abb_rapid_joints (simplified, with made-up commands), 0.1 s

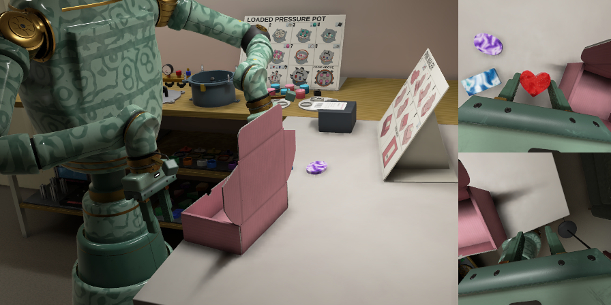R joints 44 51 -58 116 86 -108 88, 413 -244 899, 14 -1 -99, 3 -100 1, 42. L joints 57 47 -79 115 72 -97 107, 441 206 888, 31 4 -95, 15 -99 1, 56. Torso joints 383. Base. Camera 1154 -1006 1480, -54 75 -38, 83 55 -8
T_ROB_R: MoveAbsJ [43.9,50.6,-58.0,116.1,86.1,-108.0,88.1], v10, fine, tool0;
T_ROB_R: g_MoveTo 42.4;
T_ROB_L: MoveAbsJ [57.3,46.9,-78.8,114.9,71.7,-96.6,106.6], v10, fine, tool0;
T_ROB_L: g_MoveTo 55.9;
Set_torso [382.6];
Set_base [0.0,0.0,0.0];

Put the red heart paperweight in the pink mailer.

T_ROB_L: MoveAbsJ [57.9,38.8,-80.6,114.3,72.3,-102.6,112.9], v400, fine, tool0;
T_ROB_L: g_MoveTo 46.0;
Set_base [0.0,-0.1,0.0];
